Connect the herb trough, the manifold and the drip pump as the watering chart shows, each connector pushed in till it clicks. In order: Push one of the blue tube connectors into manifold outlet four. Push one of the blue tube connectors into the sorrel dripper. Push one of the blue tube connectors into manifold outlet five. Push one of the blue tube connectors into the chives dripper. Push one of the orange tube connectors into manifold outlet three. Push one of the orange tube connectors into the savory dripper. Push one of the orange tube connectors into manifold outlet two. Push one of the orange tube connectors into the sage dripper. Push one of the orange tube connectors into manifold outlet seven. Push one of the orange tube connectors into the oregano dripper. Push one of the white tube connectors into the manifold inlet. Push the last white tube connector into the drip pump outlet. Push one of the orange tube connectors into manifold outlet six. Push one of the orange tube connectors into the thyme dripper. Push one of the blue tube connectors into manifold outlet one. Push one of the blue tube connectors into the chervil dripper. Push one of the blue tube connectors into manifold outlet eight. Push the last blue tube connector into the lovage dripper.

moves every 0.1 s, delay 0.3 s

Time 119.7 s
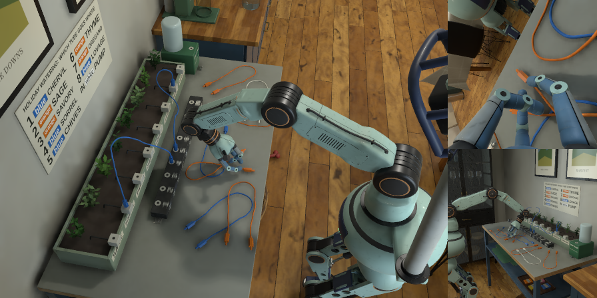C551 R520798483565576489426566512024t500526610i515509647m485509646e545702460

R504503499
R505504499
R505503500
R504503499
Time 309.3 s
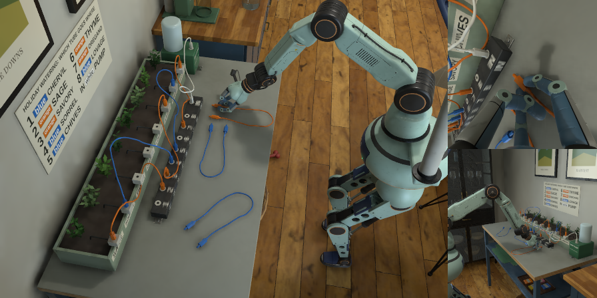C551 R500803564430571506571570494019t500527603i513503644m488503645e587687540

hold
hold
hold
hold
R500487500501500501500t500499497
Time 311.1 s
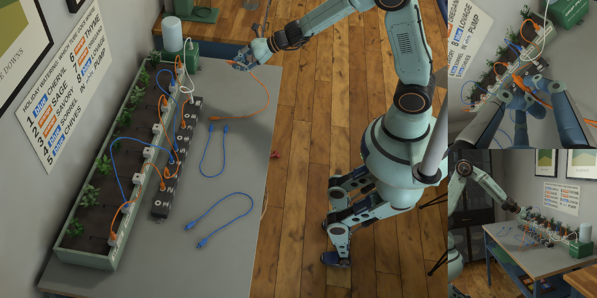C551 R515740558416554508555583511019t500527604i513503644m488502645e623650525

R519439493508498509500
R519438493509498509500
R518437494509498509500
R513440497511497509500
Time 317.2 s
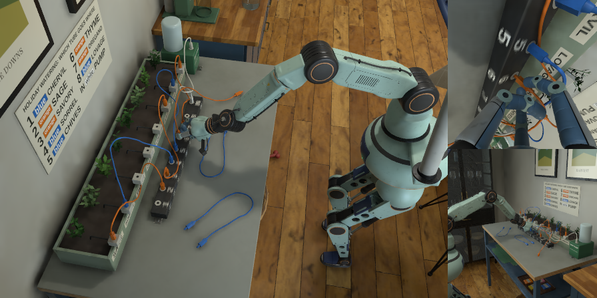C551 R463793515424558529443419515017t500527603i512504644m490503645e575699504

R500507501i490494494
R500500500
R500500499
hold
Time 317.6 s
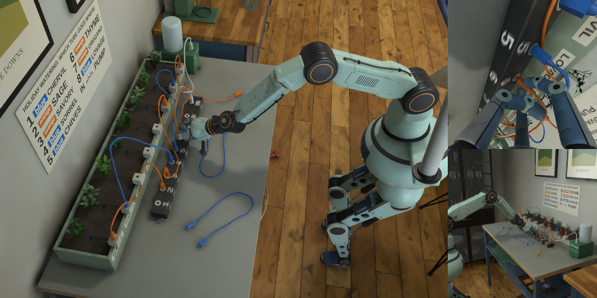C551 R463794515424558529444419515018t500527603i511505644m489504645e575700504

hold
hold
hold
R501498500
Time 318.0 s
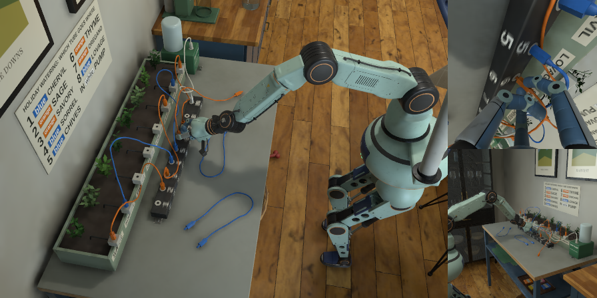C551 R463794515424558529443419515017t500527603i512504644m490503644e575700504

R501494500
R500492500
R500491500
R501495499
hold
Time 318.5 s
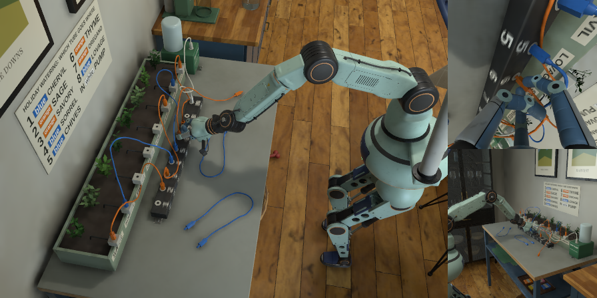C551 R463793515425559529443419515017t500527603i512502644m490501644e576699504

hold
hold
R500500501500500501500
R500501501501500503500
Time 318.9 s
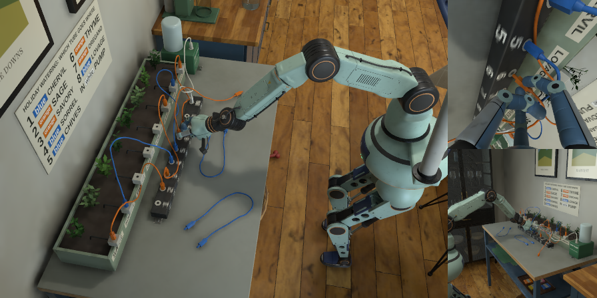C551 R464791515424559529443419515016t500527603i512502644m490501644e576698504

R500502501501500505500
R500502500501500505500
R500502500502500505500
R500502500502500506500
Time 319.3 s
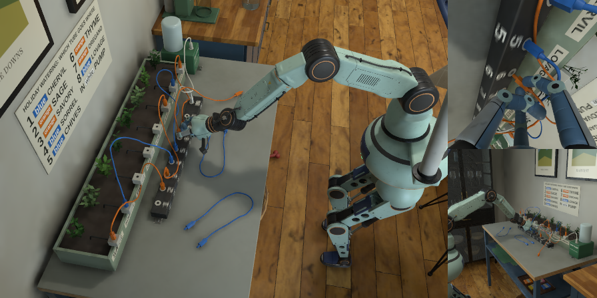C551 R463791515423557529445418515017t500527603i512502644m490501644e576698504

R500503500501500505500
R500503500
R500503500
R500503500
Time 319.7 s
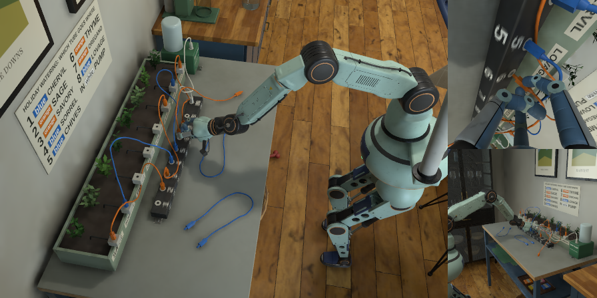C551 R463792515419550531452414513017t500527603i512502644m490501644e575700503

R500503500
R500504500
R500505499
R501505499
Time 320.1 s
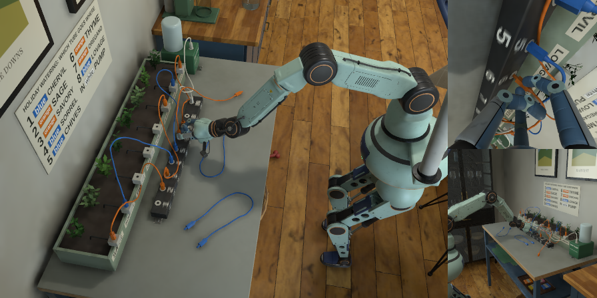C551 R463793515418548531453413513017t500527603i512502644m490501644e575701503

R501505499
R501506500
R500507501
R499506501
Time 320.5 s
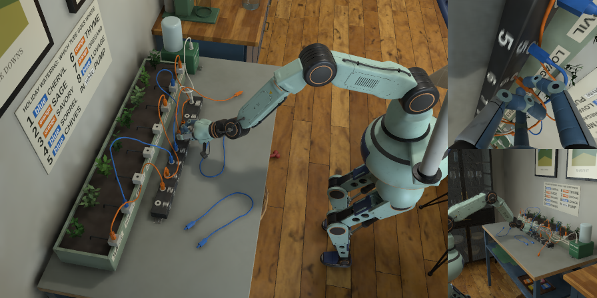C551 R463794515418548531454412513017t500527603i512503644m490502644e575702503

hold
R500500500
hold
R500501500
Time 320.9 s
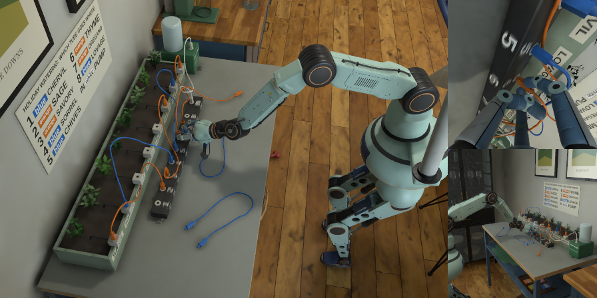C551 R463795515418548531454412513017t500527603i512504644m490503644e574703503

hold
hold
hold
R501502499t500499504i506503499m494503499
hold
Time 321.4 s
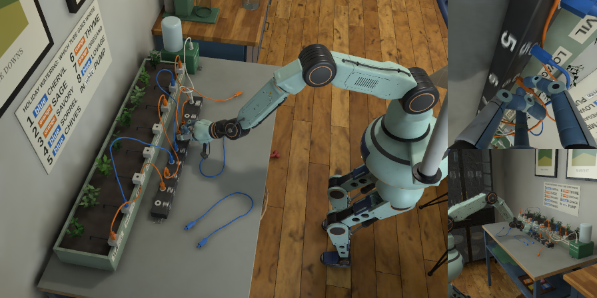C551 R463795515418548531453412513017t500527603i512503644m490503644e574702503

Ri506503499m494503499
Rt500499499i507505501m493505500
Ri502504502m496504502
Rt500500498i499502503m499503503
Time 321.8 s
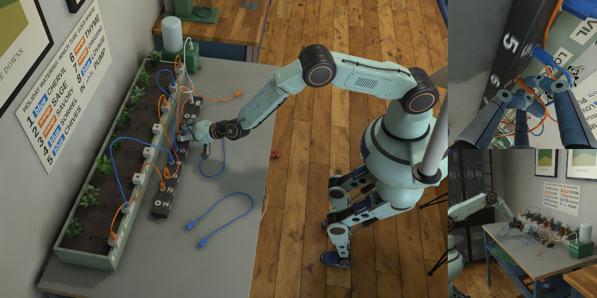C551 R464795515418548531453413513022t500526607i516505643m486505643e574702503

Rt500500499i497501502m502501502
Ri498500502m502501502
Rt500500501
hold
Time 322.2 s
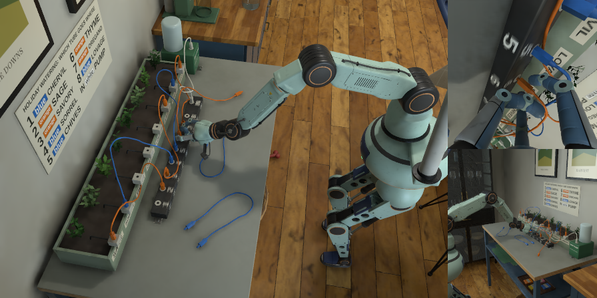C551 R464795515418548531453413513028t500526605i519509645m482509645e574702503

Rt500500502i499500500
Rt500500502
R500499500t500500503
R499496500
R497492500
R497490500
R498490500
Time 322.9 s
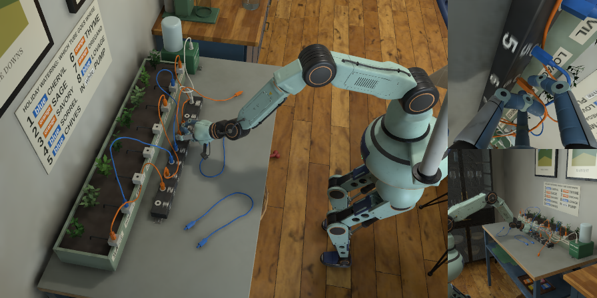C551 R464795515418548531453413513027t500526608i517509647m483510647e574702503

R499494500
hold
hold
Rt500502497i493496501m506496501
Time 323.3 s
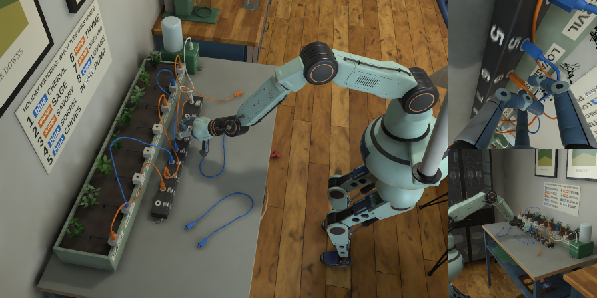C551 R463791515418548531453413513027t500526609i517509647m483510647e575700503

Ri486492493m514492493
Ri486492493
Rt500500499i486492492m514492492
Ri486494491m514494491
Ri486495491
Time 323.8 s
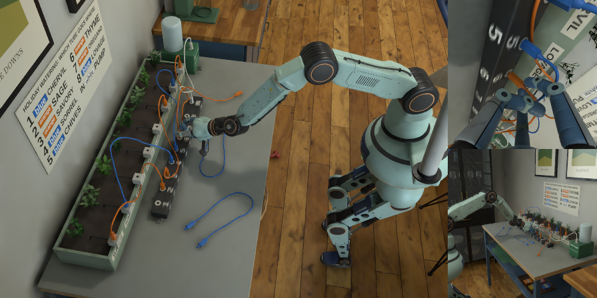C551 R463791515418548531453413513017t500527607i509505645m490505645e575700503

R500501500m514496491
Rt500500497i486497492
hold
hold
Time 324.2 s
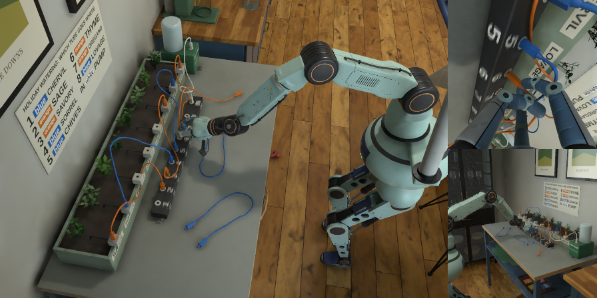C551 R462790515418548531453412513014t500527606i508502643m491502643e575700503

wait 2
R499503500
R499505500
R499508500
R499511500
R500514501
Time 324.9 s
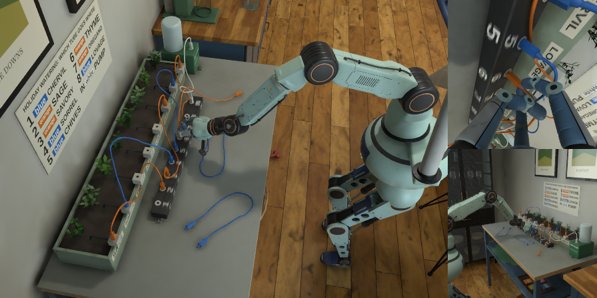C551 R462790515418548531454412513014t500527603i508502643m491502643e575700503

R500516501
R500517501t500499499
R500516500
R500516500
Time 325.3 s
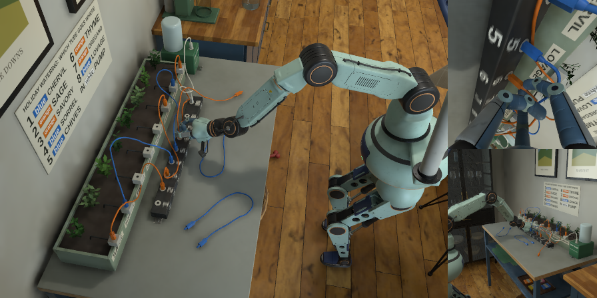C551 R462792515418547531454412513016t500527603i508506644m491507643e575702503

R499513500
R499504501t500501501
R499496501
R499496501
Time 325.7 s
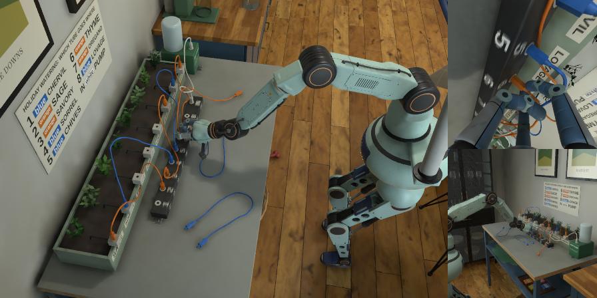C551 R462794515417547531455412513019t500526602i507511644m490510644e574704503

R500499500
hold
hold
Rt500498501i503502499m498502498
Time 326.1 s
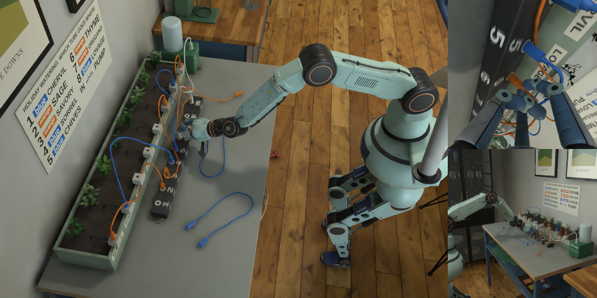C551 R462792515418548531454412513015t500527603i508504643m490504643e575702503

Ri506504499m494504499
Rt500499502i506504499m494504499
Ri507503499m493503499
R500499500i508504500m492505500
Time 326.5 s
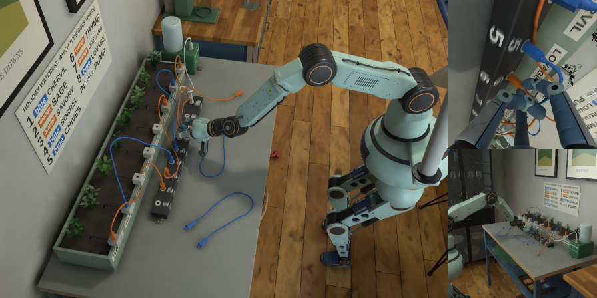C551 R462792515418548531453412513016t500526604i509505643m489504643e575702503

Rt500500502i511506503m489508503
Rt500500502i513508504m487509504
Rt500500503i514509504m486509504
Ri513508502m487508502
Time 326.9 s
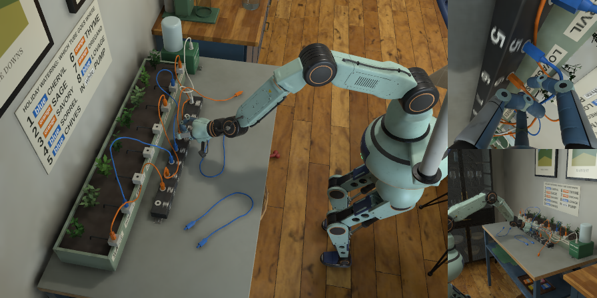C551 R462792515418548531453413513028t500526605i517509642m481509642e575702503

Rt500500502i512507501m490506501
hold
hold
hold
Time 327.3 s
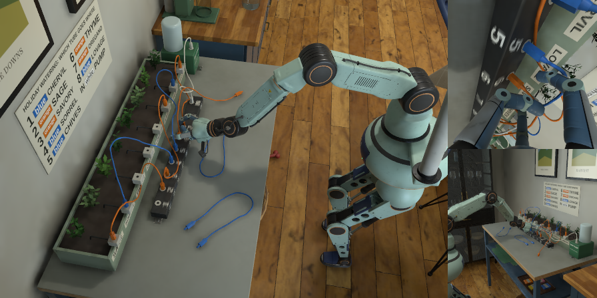C551 R462792515418548531453413513052t500526608i532518646m465519646e575701503

hold
hold
R509493497
R520485493
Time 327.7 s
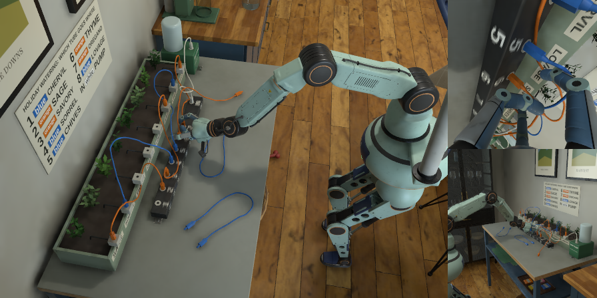C551 R462792515418548531453413513059t500526609i537521646m461522646e575702503

R535478490
R549476490
R556477491
R558479491
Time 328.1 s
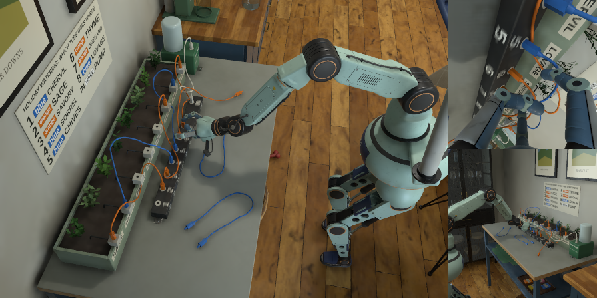C551 R468788513418548531453412513060t500526609i538521646m461522646e577696503

R558481492
R556482493
R542486495
R527491497
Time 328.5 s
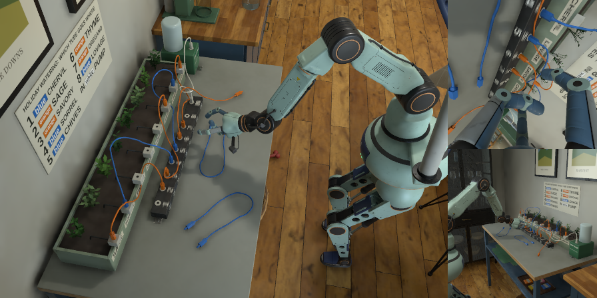C551 R492778509418548530454412513060t500526609i539522646m461522646e588678501

R512497499
hold
hold
R500500500
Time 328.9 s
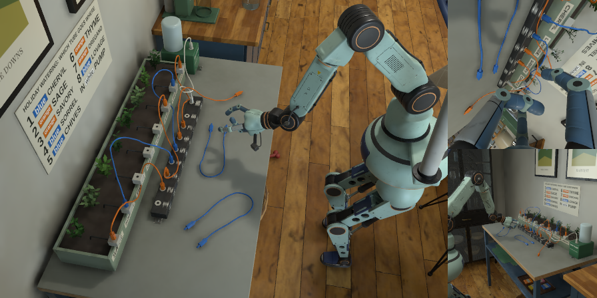C551 R508773507418548530453412513060t500526609i539522646m461522646e598666500

hold
B506495500
B516487500
B525479500
B532474500
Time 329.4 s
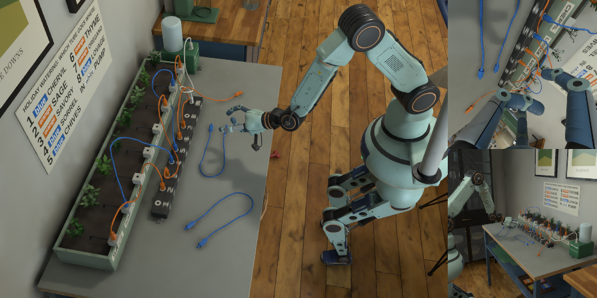C551 R508773507418548531453413513060t500526609i539522646m461522646e598666500

B534472500
B532474501
B525480501
B514488500
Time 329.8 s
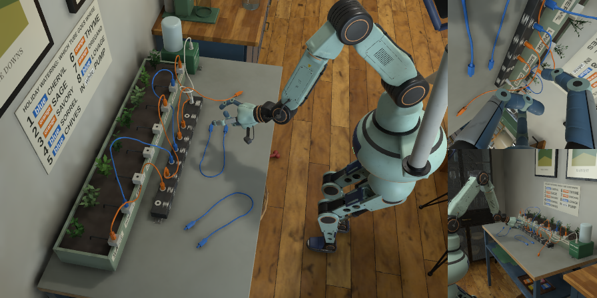C551 R500773517418548531453413513060t500526609i539522646m461522646e590666509

hold
hold
hold
hold
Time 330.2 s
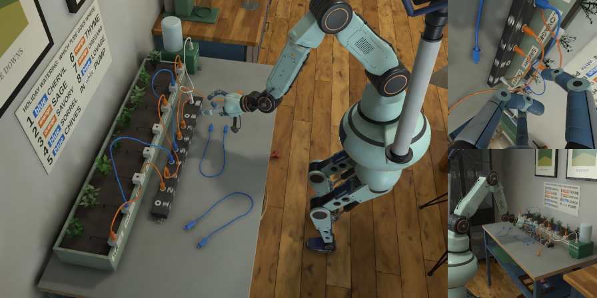C551 R490773528418549530453413513060t500526609i539522646m461522646e581666520

hold
hold
hold
R501493503500499497500
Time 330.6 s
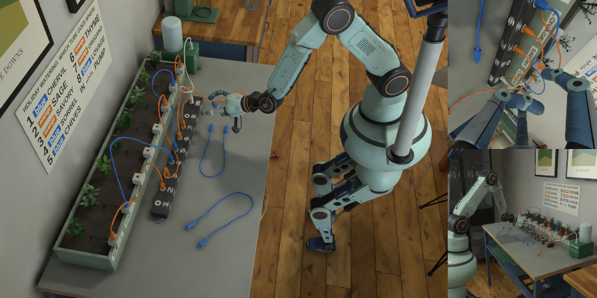C551 R491773527418548531453413513060t500526609i539522646m461522646e581666520

R502487508501497493500
R506492516503495485500
R508500522504493479500
R507503521503492480500
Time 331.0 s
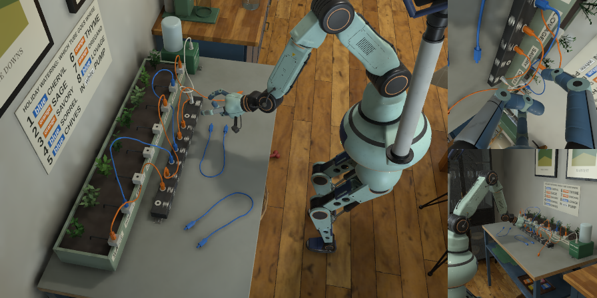C551 R491772527419550530452413513060t500526609i539522646m461522646e582665521

R505503516502494483500
R504503512502495486500
R503502509502495489500
R503503509502496490500
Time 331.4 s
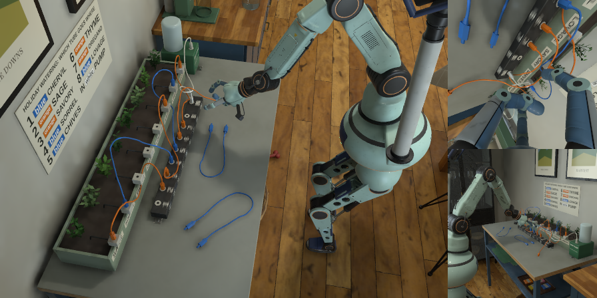C551 R495771535431567526431428503060t500526609i539522646m461522646e589659527

R503503509501497491500
R503503508501497492500
R503502508502497492500
R503502508502497492500
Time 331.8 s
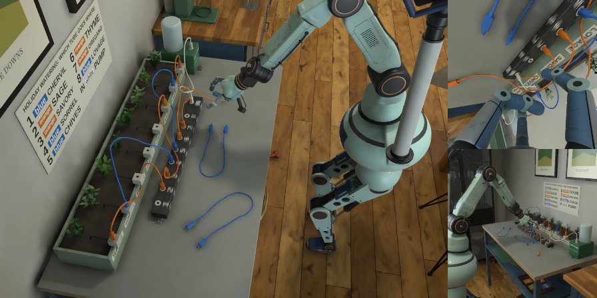C551 R496772540442578524419442496060t500526609i539522646m461522646e589658530

R503503508501496491500
R503504510501496490500
R504505511502495488500
R505505514503494485500
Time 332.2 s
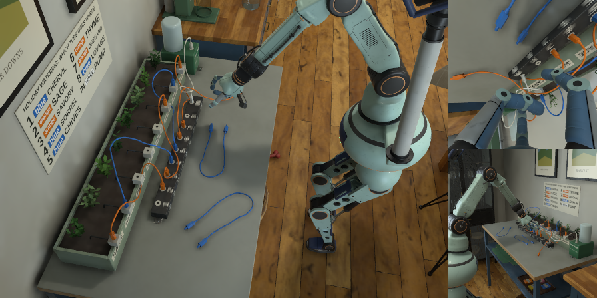C551 R498774544451584523413451491060t500526609i539522646m461522646e589659531

R506506518503493481500
R507508523504490475500
R509511527505488470500
R510512530505487467500
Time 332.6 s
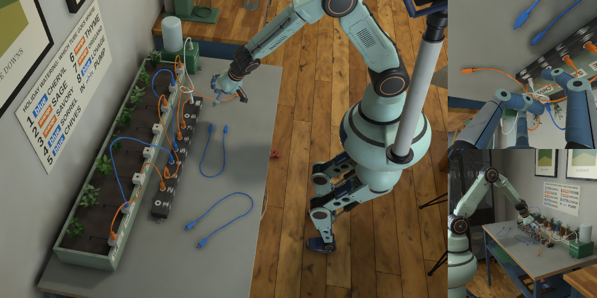C551 R500776549465591523407468483060t500526609i539522646m461522646e586661534

R510512532505487466500
R510513533506487466500
R511516533507487466500
R512525531507487469500
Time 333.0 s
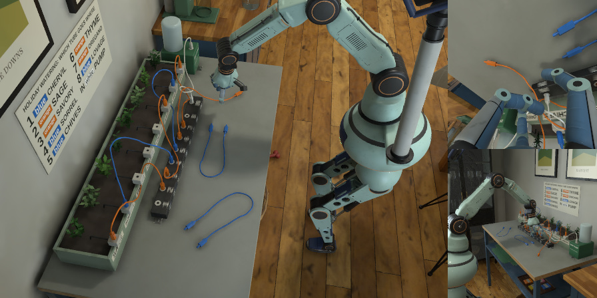C551 R505780560501597526406510466061t500526609i539522646m461522646e576671538

R512532528506489473500
R508530518504493484500
R504524508502497494500
R502513502
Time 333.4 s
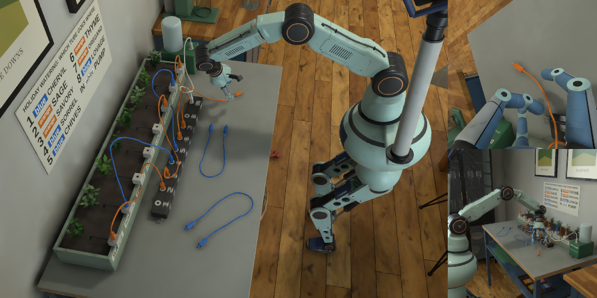C551 R511787574540584537431554453060t500526609i539522646m461522646e561694541

hold
hold
hold
Ri491495500m510495500
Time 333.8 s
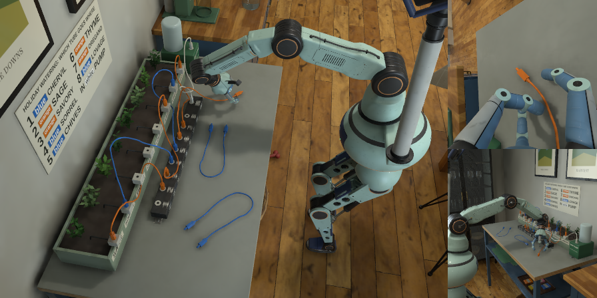C551 R513797579550576542443565451061t500526609i539522646m461522646e557707543

Ri494497503m506497503
Ri494497503m506497503
Ri493496502m507496502
Ri490494500m510494500
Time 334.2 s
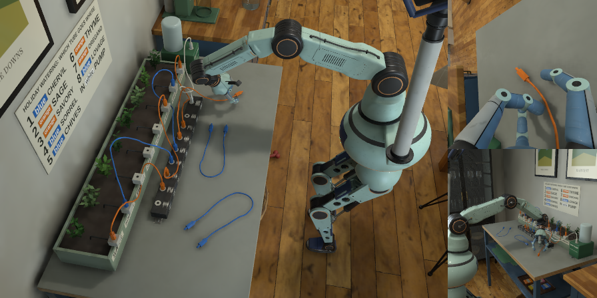C551 R513797579550576542442565451055t500526609i535520646m465520646e557706543

Ri489494499m511494499
Ri489494498m511494498
Ri490494498m510494498
hold
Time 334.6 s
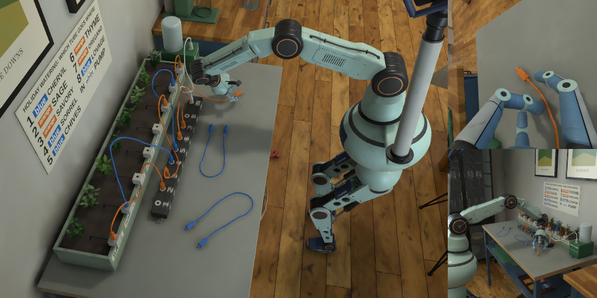C551 R513797579550576542442565451042t500526609i526515649m474515649e557706543

Ri496498499m504498499
hold
hold
R501501501
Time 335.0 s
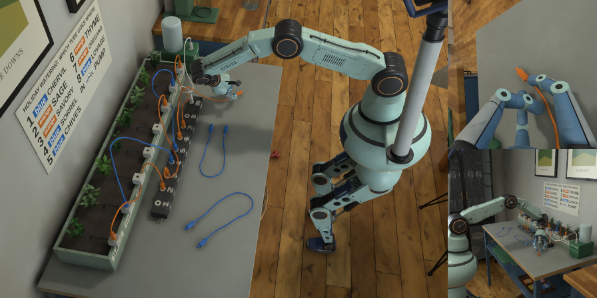C551 R513797579550576542442565451025t500526609i516509647m484509647e557706543

R503502502
R504503503500501500500
R503503503
R503503503500501500500
R503503503
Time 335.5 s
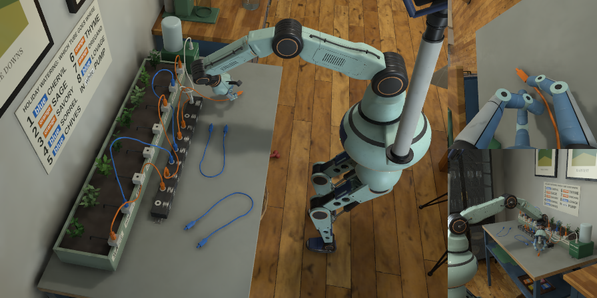C551 R514798580550576542442565451024t500526609i515509647m485509647e557706543

R504503503500501500500
R504504503
R503504503501501500500
R503503503
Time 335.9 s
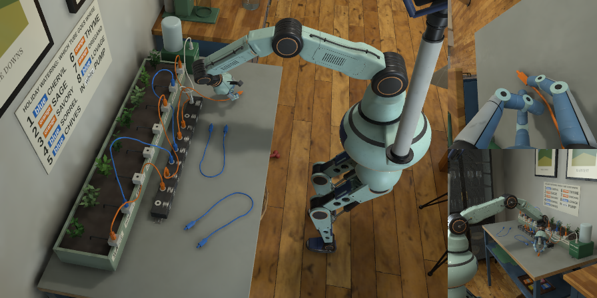C551 R516799581550576542442565452025t500526609i515509647m485509647e557706544

R504503503500501499500
R504503503
R503503502500501500500
R501503501
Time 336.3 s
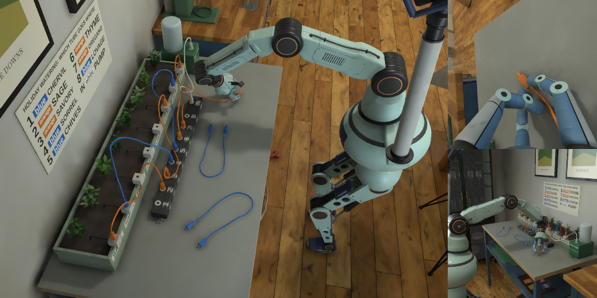C551 R517800583551575542441566453025t500526609i515509647m485509647e557706545

R500504500
R500504500
R500503500
R500503500
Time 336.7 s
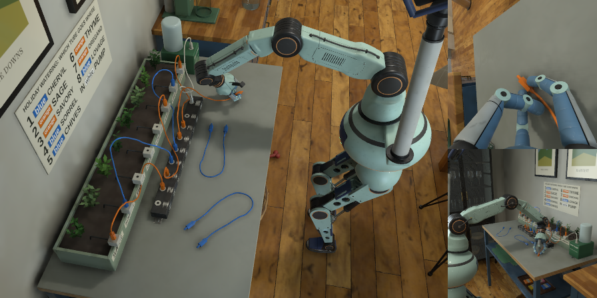C551 R518802583552575541441566454025t500526609i515509647m485509647e557707545

R500504500
R500504500
R500500500
Rm501502501
